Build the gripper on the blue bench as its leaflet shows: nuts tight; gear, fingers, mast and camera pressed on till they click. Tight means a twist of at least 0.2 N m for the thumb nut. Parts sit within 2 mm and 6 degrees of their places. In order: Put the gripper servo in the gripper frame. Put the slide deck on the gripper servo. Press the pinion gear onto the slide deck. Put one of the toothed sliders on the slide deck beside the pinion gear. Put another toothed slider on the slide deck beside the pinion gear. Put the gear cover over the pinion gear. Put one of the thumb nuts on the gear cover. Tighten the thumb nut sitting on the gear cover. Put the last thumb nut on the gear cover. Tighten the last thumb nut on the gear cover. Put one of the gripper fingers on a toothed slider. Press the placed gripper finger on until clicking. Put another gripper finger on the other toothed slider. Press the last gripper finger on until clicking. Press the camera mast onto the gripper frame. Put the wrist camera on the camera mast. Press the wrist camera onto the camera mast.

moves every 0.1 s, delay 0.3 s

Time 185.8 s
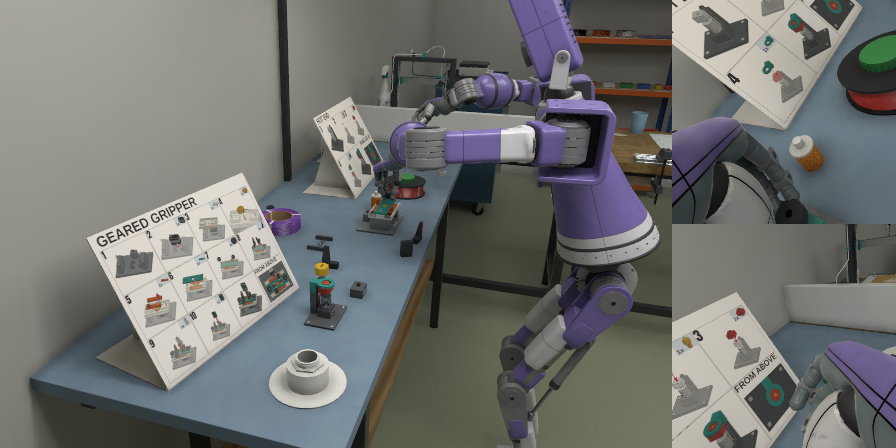C523 R566609723429571497496500600030t516516607i516578608m506544574r490540566e672581724 L540646647501600503557502418016t516470624i524438625m506440625r490457555e551584551

hold
Lt499487497i499507498m500504499
Lt500496499i500502499m500501499
Lt501500500i500499500m500500499
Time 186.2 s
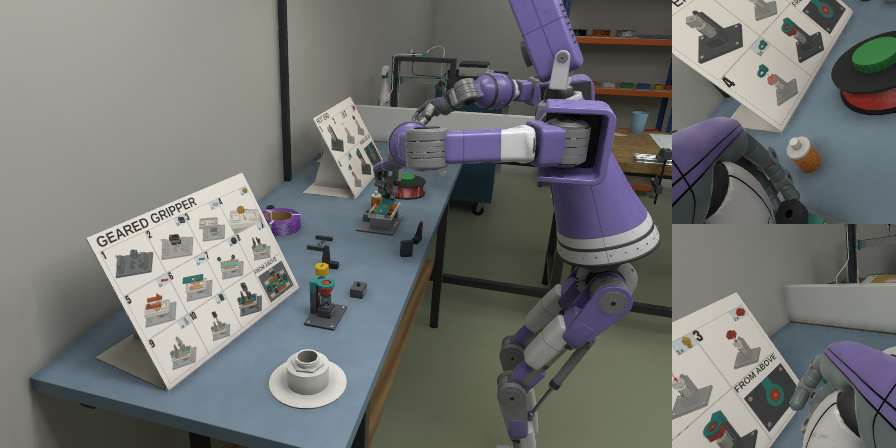C523 R566609723429571497496500600030t516516607i516578608m506544574r490540566e672581724 L540646647502600503554502416016t516470624i524438625m506440625r490457555e551584550

Lt500501500i500499500m500499500
Lt500501500i500498500m500498500
Lt500502500i500497500m500497500
Lt500505500i500494500m500492500r500501502
Lt499511499i500489500m500487500r500501505
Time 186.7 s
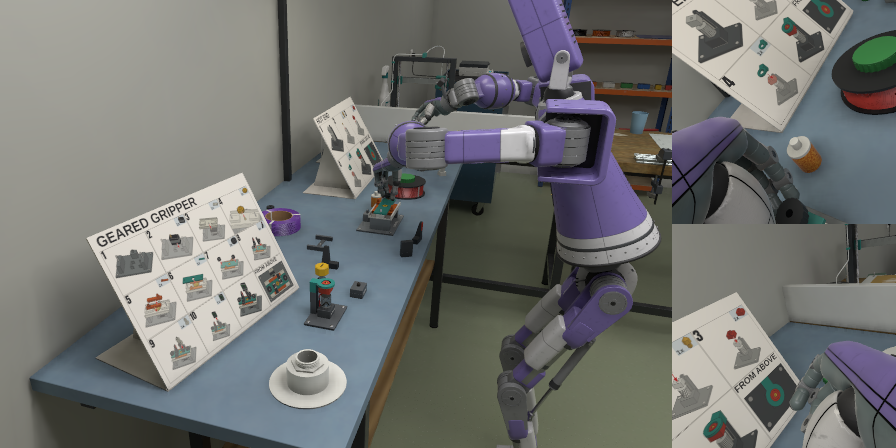C523 R566609723429571497496500600030t516516607i516578608m506544574r490540566e672581724 L540646647502600503554502416019t516472625i524436625m506439625r490457555e551584550

Lt499515499i500485500m500484500r500503506
Lt499513500i500487500m500485500r500502506
Li500492500r500501505
Lr500500504
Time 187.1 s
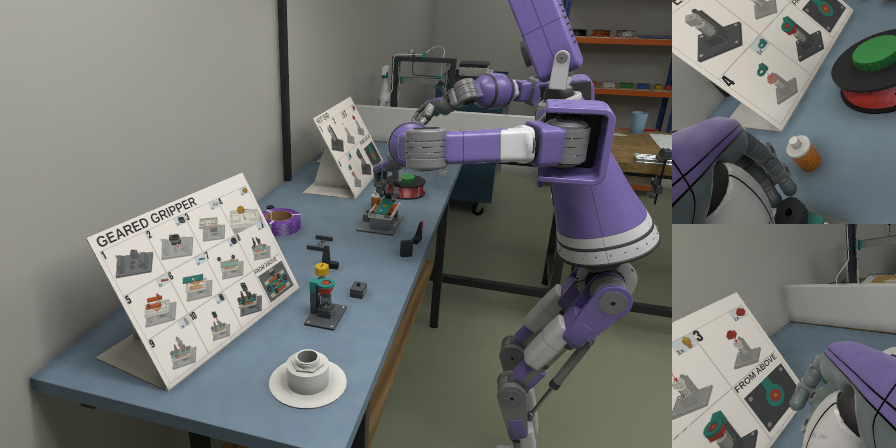C523 R566609723429571497496500600030t516516607i516578608m506544574r490540566e672581724 L540647647502600503554502416038t515480624i524427625m506428625r490458559e551584550

hold
hold
hold
hold
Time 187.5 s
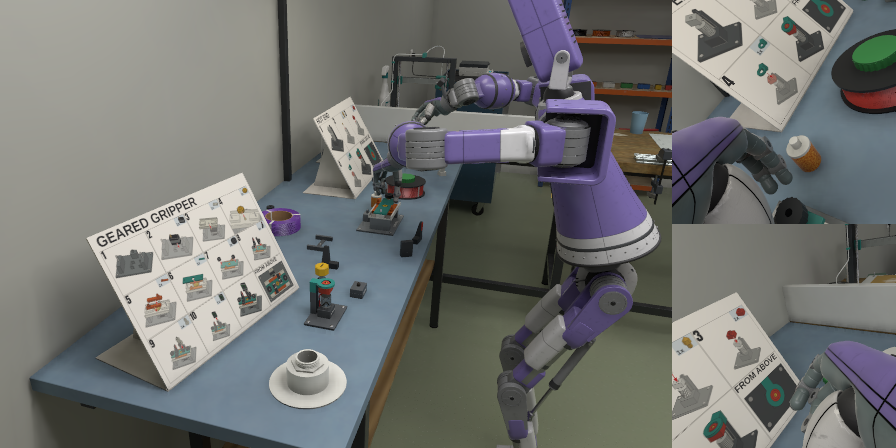C523 R566609723429571497496500600030t516516607i516578608m506544574r490540566e672581724 L540647647502600503554502416060t515491624i524416625m506416625r490460566e551584550

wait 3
L499500501499496500500
L498500503499491500500
L496499505499486500500
L495499506499482501500
L494499506499480501500e500499519
L495500506499481501500e500498520
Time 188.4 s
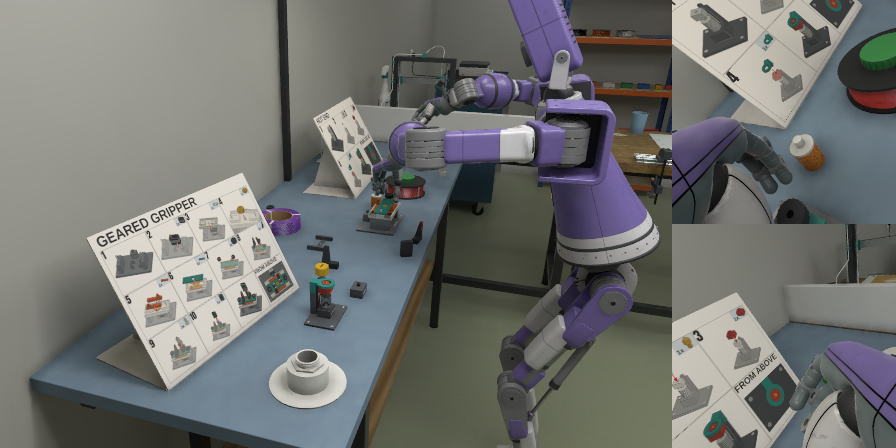C523 R566609723429571497496500600030t516516607i516578608m506544574r490540566e672581724 L540647647501600502559501419060t515491624i524416625m506416625r490460566e551584552

L496499504498486501500
L496499503499490500500
L492499499
L489500496500498500500
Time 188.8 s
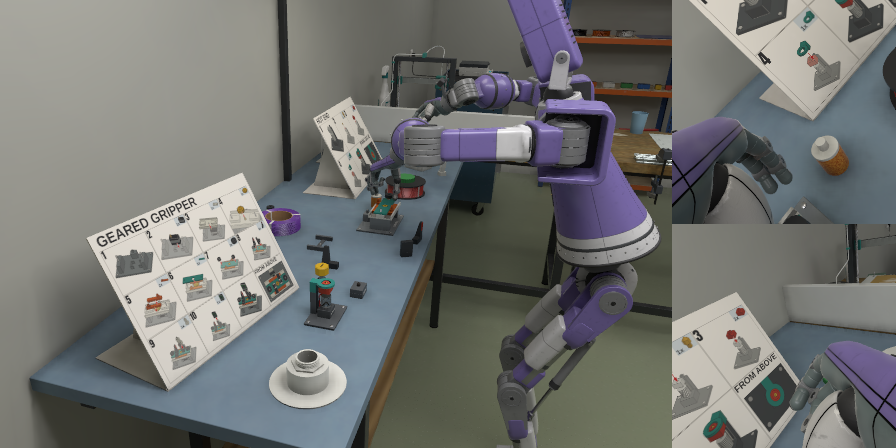C523 R566610723429571497496500600030t516516607i516578608m506544574r490540566e672582724 L537646650500600501579501438060t515491624i524416625m506416625r490460566e551584559

L486500498
L486500503t499494500
L488500509t499491500
L493500513t502488500
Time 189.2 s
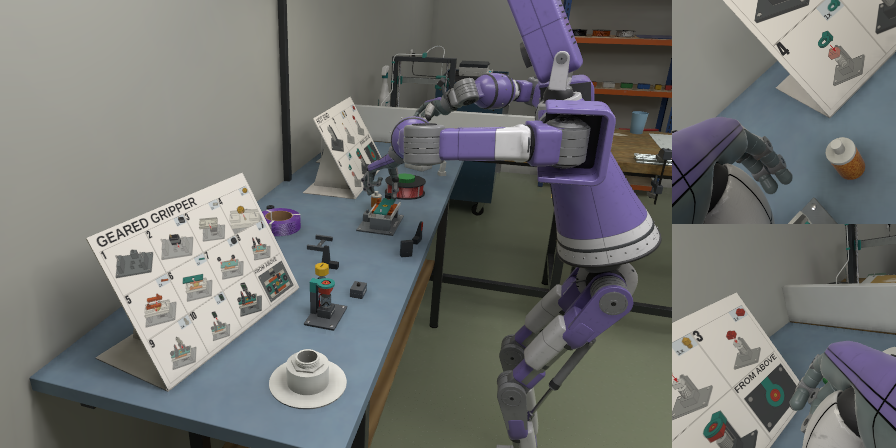C523 R566609723429571497496500600030t516516607i516578608m506544574r490540566e672582724 L535646649500600500584500446065t516495624i524416625m506416625r490460566e551584561

L500500515t506488500
L507500514t508491500
L513500511t511495501
L516500505t511502501
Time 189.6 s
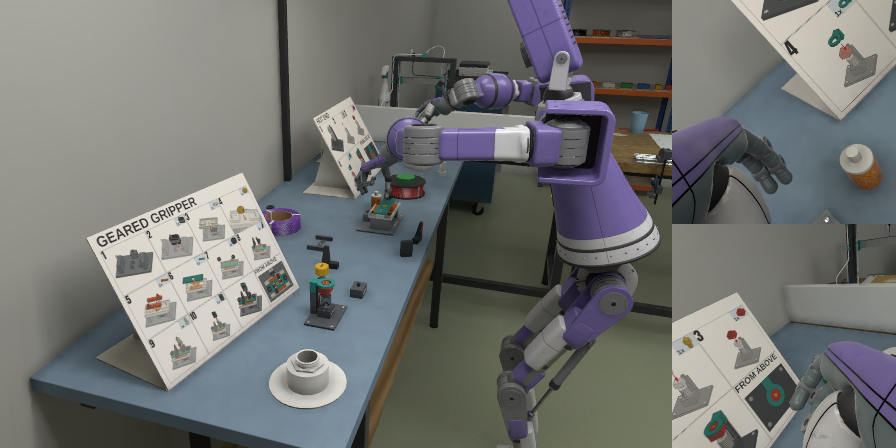C523 R566609723429571498496500600030t516516607i516578608m506544574r490540566e672582724 L530646651500600500584500446065t509496624i524416625m506416625r490460566e551585563

L515501497t507506501e500497499
L511501491t502507501
L505501488t497507501
L500501487t495506500
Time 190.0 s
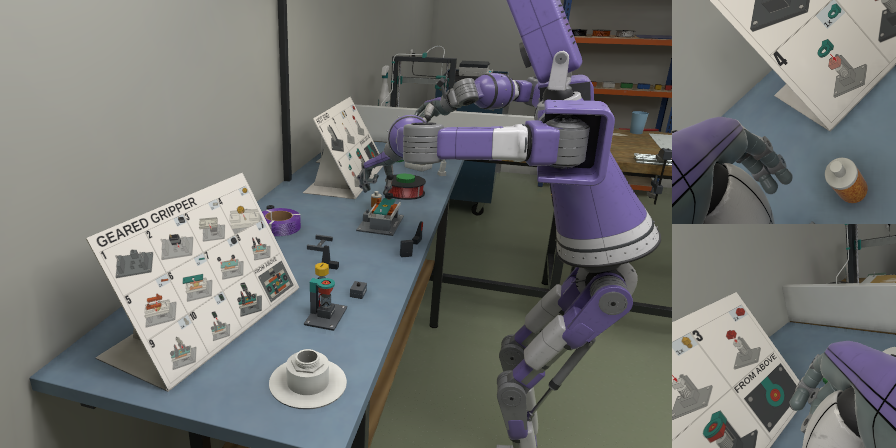C523 R566610723429571497496500600030t516516607i516578608m506544574r490540566e672582724 L533646656500600500584500446051t518482624i524416625m506416625r490460566e552585567

L494500488t494505500
L488500491t492503500
L485500496t492500500
L485500502t492496499
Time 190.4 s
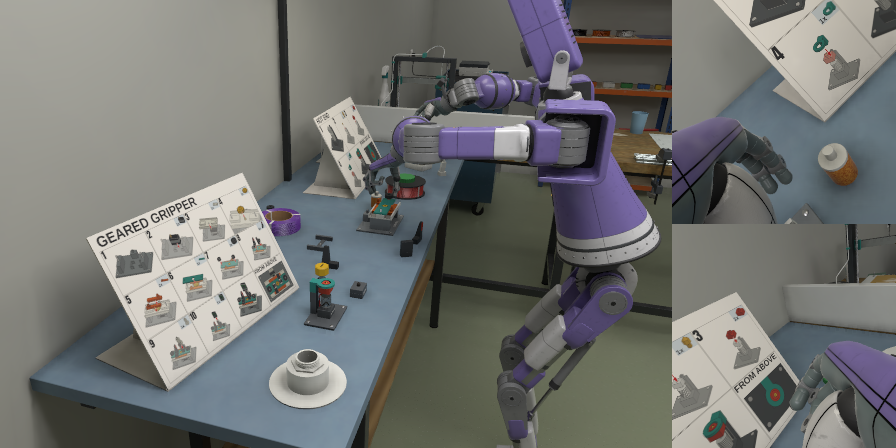C523 R566610723429571497496500600030t516516607i516578608m506544574r490540566e672581724 L537646652500600501584500446059t521490625i524416625m506416625r490460566e551585563

L489500509t495493500
L493500513t499491500
L500499515t503491500
L506499514t507491501
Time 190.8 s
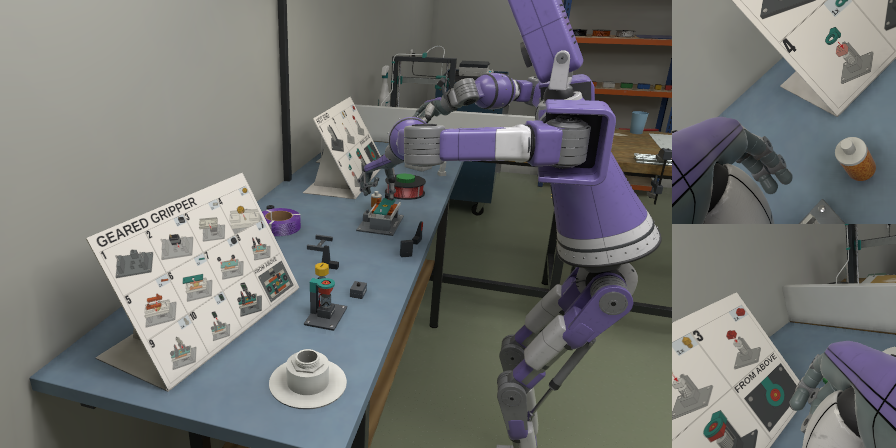C523 R566609723429571497496500600030t516516607i516578608m506544574r490540566e672581724 L532646649500600500584500446067t513498624i524416625m506416625r490460566e551585561

L512500511t511493501
L516501507500500500500t514498502e501497506
L518501501t515504502
L515501494t513511502
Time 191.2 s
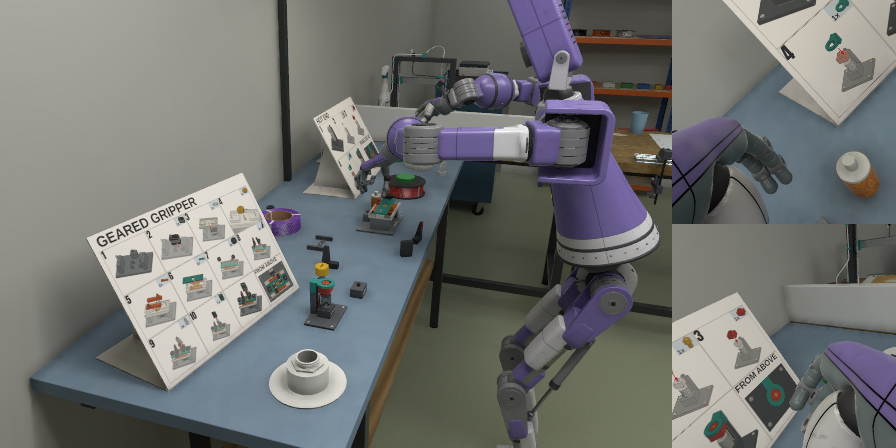C523 R566609723429571497496500600030t516516607i516578608m506544574r490540566e672581724 L530646654500600500584500446057t503488623i524416625m506416625r490460566e552585565

L507502488t506515501
L500501485t501514500
L494500488t498509499
L490500492t496506500
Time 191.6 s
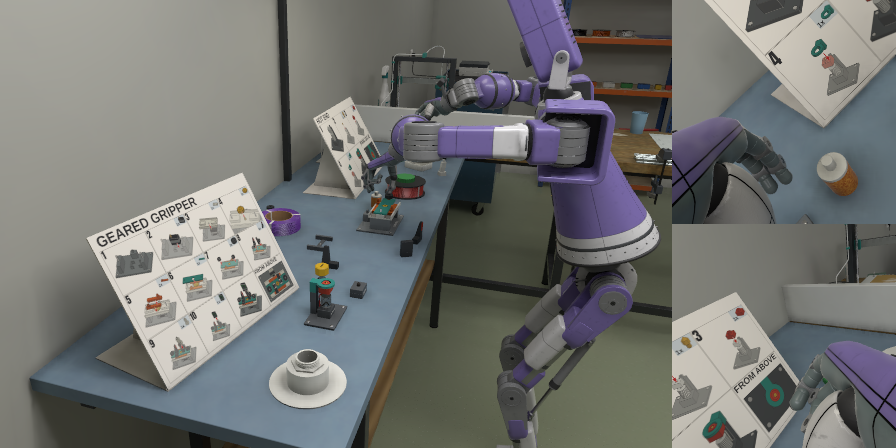C523 R566610724429571497496500600030t516516607i516578608m506544574r490540566e672581724 L536646655500600500584500446050t521481624i524416625m506416625r490460566e552584566

L487500498t495502500
L486500503t493498500
L489500509t492493500
L492500513t494489500
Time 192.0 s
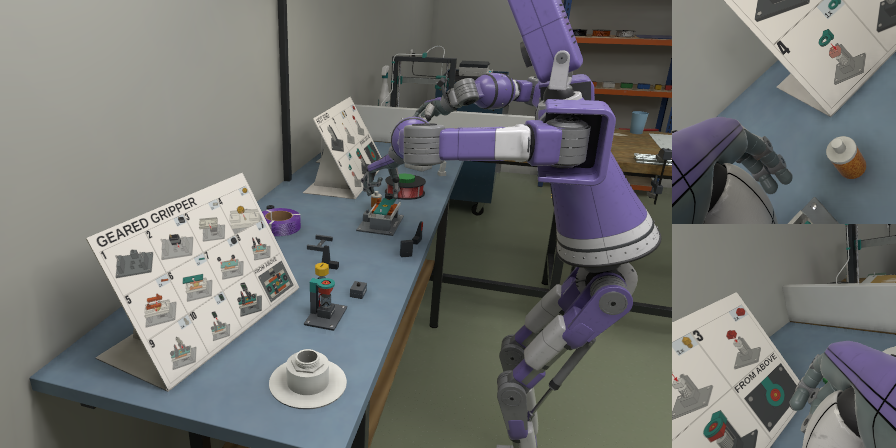C523 R566609723429571497496500600030t516516607i516578608m506544574r490540566e672581724 L535646650500600500584500446065t523496624i524416625m506416625r490460566e551585561

L499500516t500487500
L506499516t506487501
L512500512t511489501e501497510
L516500507t514495501
